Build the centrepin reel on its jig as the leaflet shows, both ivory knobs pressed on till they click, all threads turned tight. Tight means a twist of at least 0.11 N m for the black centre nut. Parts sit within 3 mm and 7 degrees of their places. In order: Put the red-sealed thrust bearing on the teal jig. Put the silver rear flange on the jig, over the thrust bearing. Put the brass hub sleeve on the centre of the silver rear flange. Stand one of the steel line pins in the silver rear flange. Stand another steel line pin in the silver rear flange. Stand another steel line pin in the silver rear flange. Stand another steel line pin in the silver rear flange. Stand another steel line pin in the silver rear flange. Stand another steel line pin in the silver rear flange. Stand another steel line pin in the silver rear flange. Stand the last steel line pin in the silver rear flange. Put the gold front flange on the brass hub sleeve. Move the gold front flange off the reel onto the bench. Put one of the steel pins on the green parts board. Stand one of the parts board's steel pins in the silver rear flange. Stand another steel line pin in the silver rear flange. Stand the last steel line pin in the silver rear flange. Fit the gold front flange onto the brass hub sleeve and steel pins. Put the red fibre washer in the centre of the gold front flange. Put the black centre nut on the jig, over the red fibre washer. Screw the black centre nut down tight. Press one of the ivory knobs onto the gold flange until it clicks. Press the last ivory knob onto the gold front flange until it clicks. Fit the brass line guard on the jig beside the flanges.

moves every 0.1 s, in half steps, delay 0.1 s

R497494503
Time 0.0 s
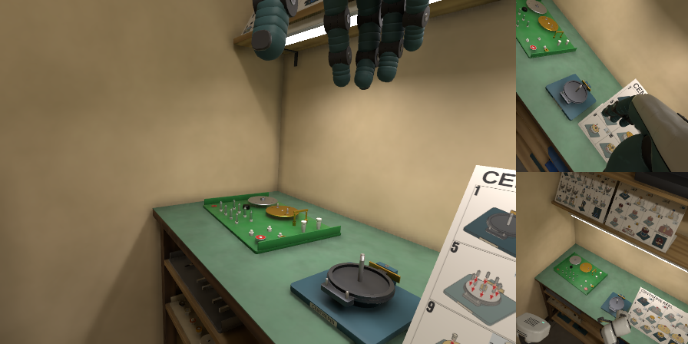C510 R508489300500600500558500581096t515488623i521606624m504606625r487607622l472604602e478487216

Rm500498500
Ri498500500m500481499r500489501l500498501
Ri496500500m500456485r500458494l502476507
Ri495500500m502446462r502437467l506446496
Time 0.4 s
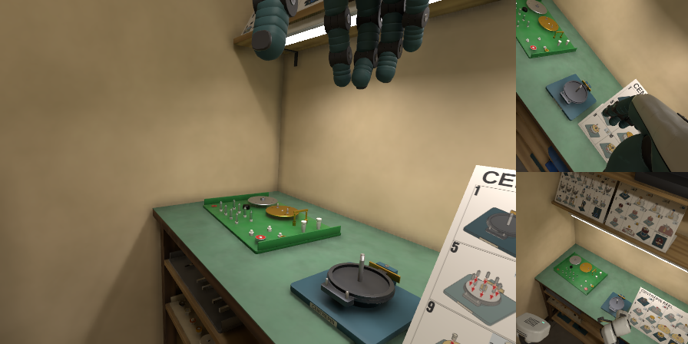C510 R508489300500600500558500581091t515488623i519605624m504582622r487588622l472596606e478487216

Rm502461457r503452448l507440467
Ri498500500m502484471l505464455
Rl501491467
Rm500499494l500501486
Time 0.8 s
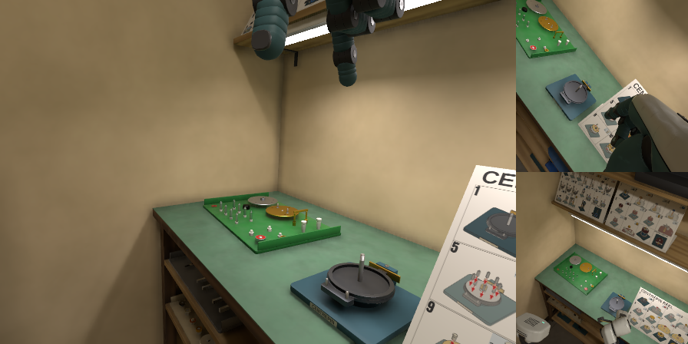C510 R508488300500600501558500581071t515488623i515605624m506543579r490540571l479538565e478487216

Rm500500495r500500498l500501496
R496492502r500500496l500501497e509508502
R496484499e507498501
R496470499e503482497
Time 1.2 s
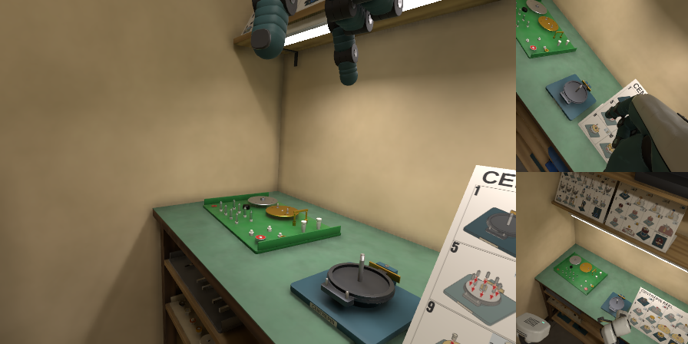C510 R508488300500600501558500581072t515488623i515606624m506543574r490540567l478539560e477486216

R496458499501500498500e500466494
R494450500e491448492
R495444503e474424488
R496438502e462406486
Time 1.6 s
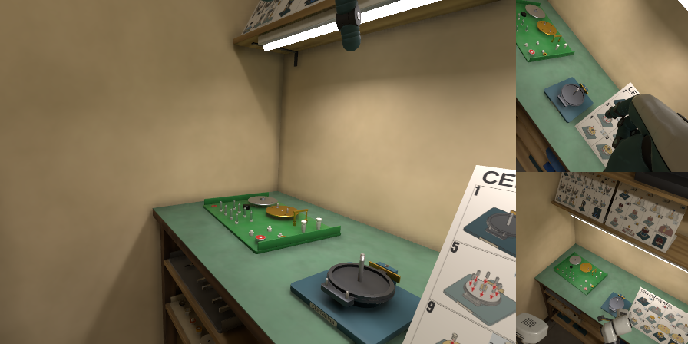C510 R507480299500600501558499581072t515488623i515606624m506543574r490540567l478539560e473474214

R495442503e475422492
R497448503e494444495
R499452504e501452496
R500450503e498448496
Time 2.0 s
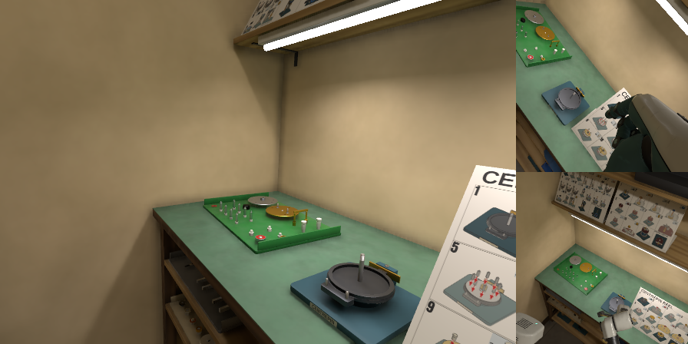C510 R507470299500600501558499581072t515488623i515606624m506543574r490540567l478539560e468459212

R499448504e494442495
R496450505e500450497
R496450505e500450497
R499452504e503454497
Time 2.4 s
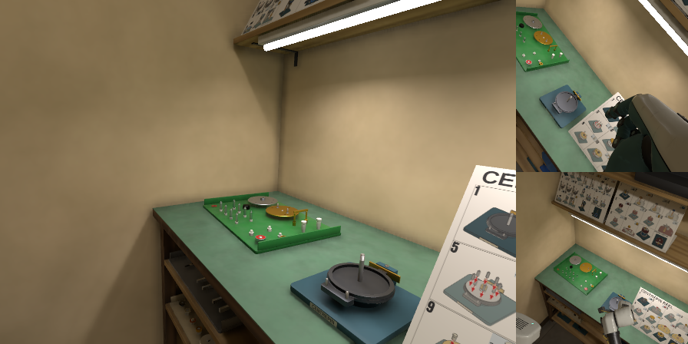C510 R507460299500600501558499581072t515488623i515606624m506543574r490540567l478539560e465446211

R502450504e498448499
R499452504e501452498
R499450504e498448499
R498454506e504456498
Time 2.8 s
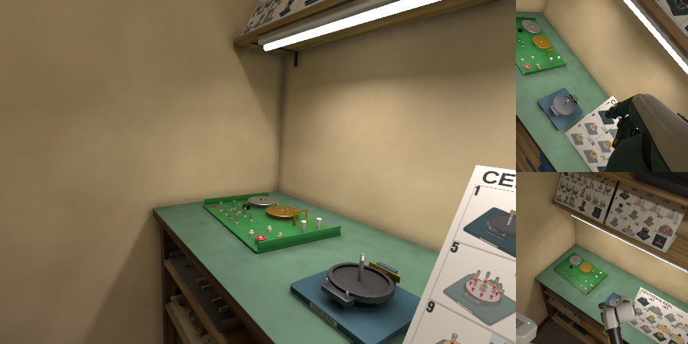C510 R507452299500600501558499581072t515488623i515606624m506543574r490540567l478539560e464435211

R499452504e503454500
R499454504e504454498
R499456504e506458500
R499458504e507462498
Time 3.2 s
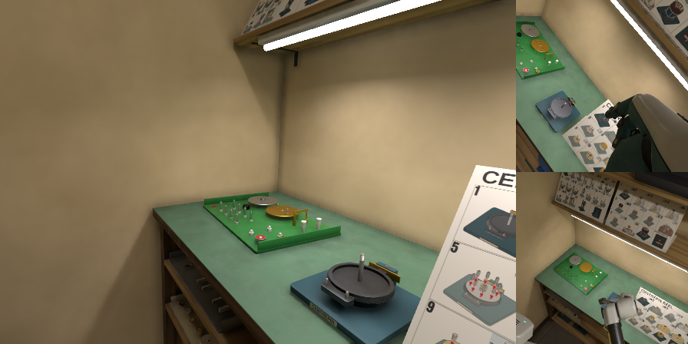C510 R507443299500600501558499581072t515488623i515606624m506543574r490540567l478539560e462424211

R499458504e507462498
R499456504e506460500
R499456504e508460499
R499458507499500502500e508462499
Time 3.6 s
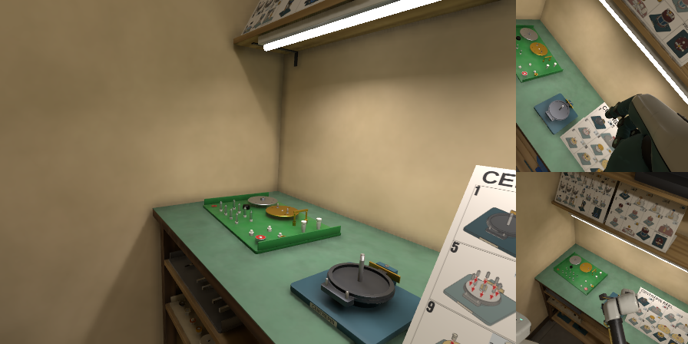C510 R507435299500600501558499581072t515488623i515606624m506543574r490540567l478539560e461415211

R499460507e515468498
R500464506e528484495
R499474504e528496495
R500484506e518502497
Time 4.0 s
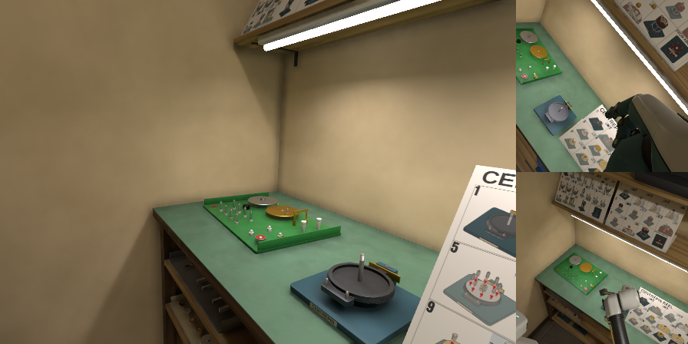C510 R508429300500600501558500581072t515488623i515606624m506543574r490540567l478539560e464409210

Re506504500
hold
hold
hold
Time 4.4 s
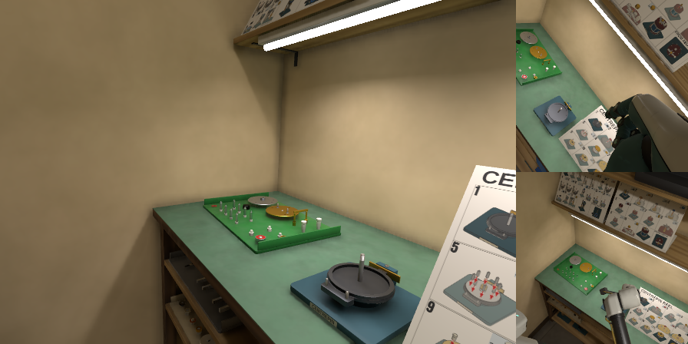C510 R508429300500600501558500581072t515488623i515606624m506543574r490540567l478539560e464408210

hold
hold
R502496504
R506500508498504499500
R514506515498508499500
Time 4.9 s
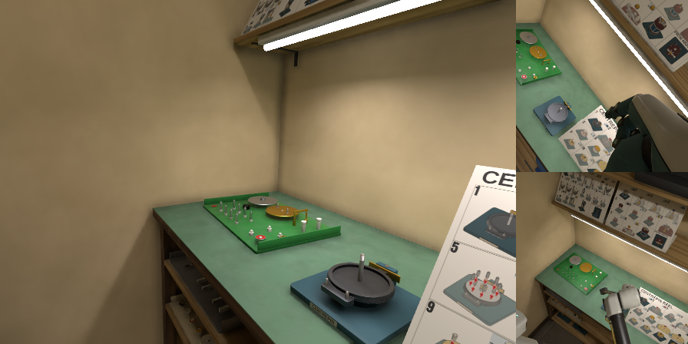C510 R508429300500600500559500581072t515488623i515606624m506543574r490540567l478539560e464408210

R523514522497514497500
R530520529498518496500
R536526531498520496500
R541534538500520494500
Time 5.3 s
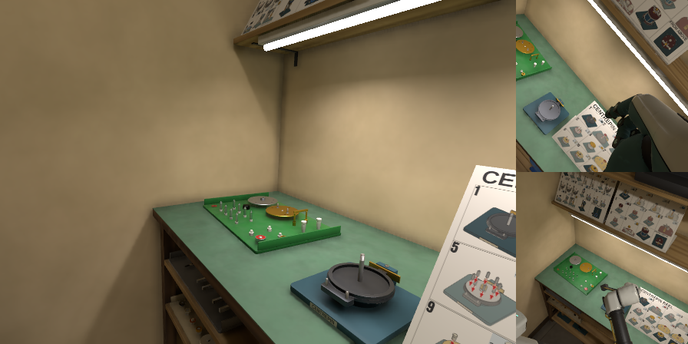C510 R514433304502600499567500574072t515488623i515606624m506543574r490540567l478539560e466405214

R544540541498522493500
R543548548499522492500
R540554551501520490500
R538560554504518490500
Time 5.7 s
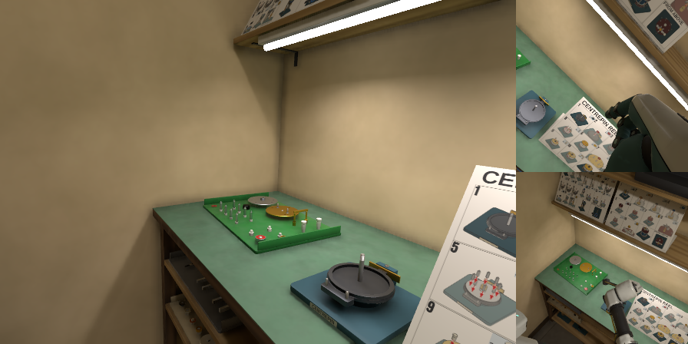C510 R523443312506600498577497563072t515488623i515606624m506543574r490540567l478539560e471402222

R532568557505514491500
R525574559504510493500
R514582560505506494500
R504586559507504495500
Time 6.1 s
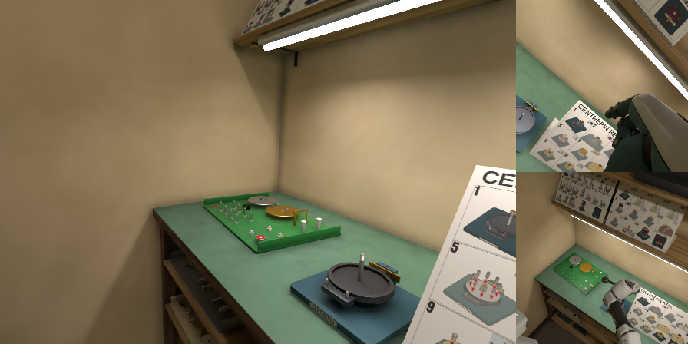C510 R529457323511599499582492557072t515488623i515606624m506543574r490540567l478539560e477401232

R493590557507502498500
R484590552506498502500
R472592547506494505500
R465590541506494508500
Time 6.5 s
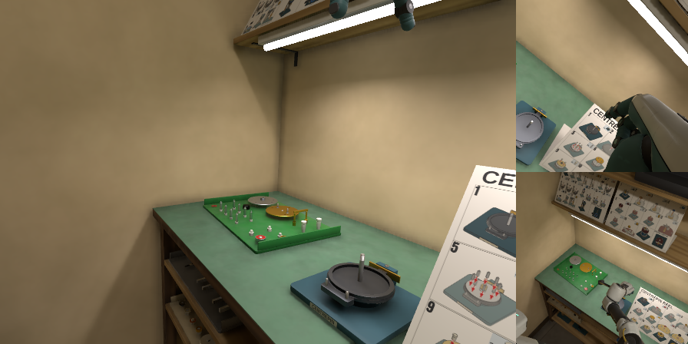C510 R527476333510600503581491557072t515488623i515606624m506543574r490540567l478539560e484403242

R460586534505494510500
R458580527505492510500
R459570520505492510500
R460560513504494511500
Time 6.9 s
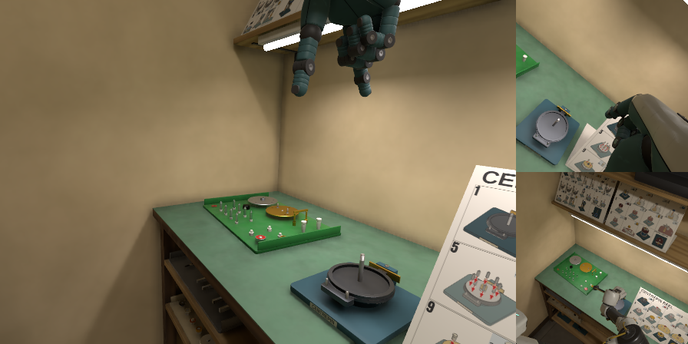C510 R519492339503600506579494561072t515488623i515606624m506543574r490540567l478539560e489407249

R465546510502496510500
R472532508502496507500
R480520504500498506500
R490508502
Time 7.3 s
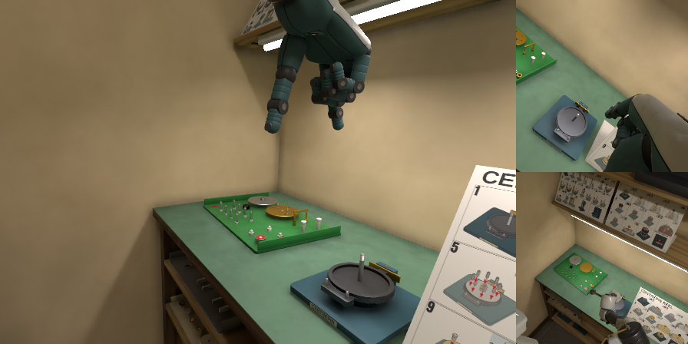C510 R514500340497600507578498563072t515488623i515606624m506543574r490540567l478539560e491410252

hold
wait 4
R496494502
R493494502
hold
